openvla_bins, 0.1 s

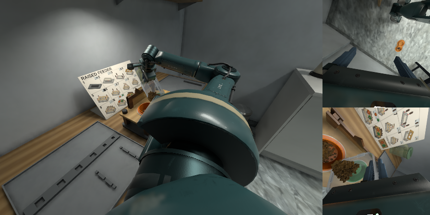R -96 -167 690, -25 25 94, -43 -89 13, 12. L -325 461 -172, -1 80 60, 99 8 -10, 110. Base. Head -73 37. Camera 538, 0 -80 -60

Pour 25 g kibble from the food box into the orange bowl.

123 132 121 139 132 122 1 128 128 128 128 128 128 255 128 128 128 128 128
